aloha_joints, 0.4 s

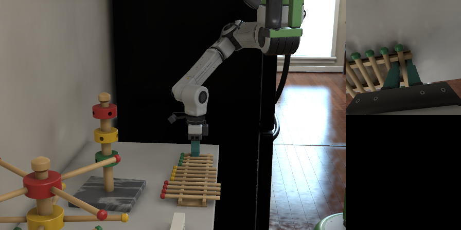R joints 95 87 -129 119 -113 58 51, 545 -201 24, 0 0 -100, -33 -94 0, 22. Torso joints 453. Base. Camera 1017 1441 671, -22 -93 -28, -97 23 -1
[1.650, 1.527, -2.245, 2.073, -1.978, 1.018, 0.895, 0.23, 0.453, 0.000, 0.000, 0.000]

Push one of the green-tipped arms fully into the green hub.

[1.650, 1.527, -2.245, 2.073, -1.978, 1.017, 0.895, 0.00, 0.452, 0.000, 0.000, 0.000]
